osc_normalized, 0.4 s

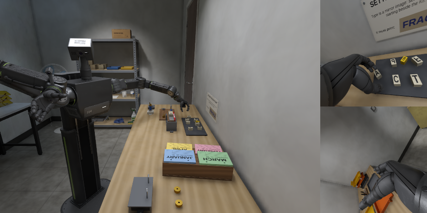R 437 -428 408, 99 -15 2, -13 -92 -38, 81, tips 13 -10 103, 18 89 104, 3 90 105, -11 90 102, -24 88 86. L 458 628 92, 26 -17 -95, -52 -86 2, 42, tips 12 -12 104, 20 -66 105, 6 -66 105, -8 -33 55, -18 -33 50. Base. Camera 1015 -708 566, -49 82 -29, 86 52 0

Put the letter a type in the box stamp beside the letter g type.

[0.002, 0.001, 0.000, 0.000, 0.000, 0.000, -1.00, 0.000, 0.000, 0.000, 0.000, 0.000, 0.000, 0.000, 0.000, 0.000, 0.000, 0.000, 0.000, 0.000, 0.000, 0.000, 0.025, 0.123, -0.112, -0.002, -0.002, 0.087, -0.03, 0.000, 0.000, 0.000, 0.000, 0.000, 0.000, 0.000, 0.000, 0.000, 0.000, 0.000, 0.000, 0.000, 0.000, 0.000, 0.000, 0.000, 0.000]
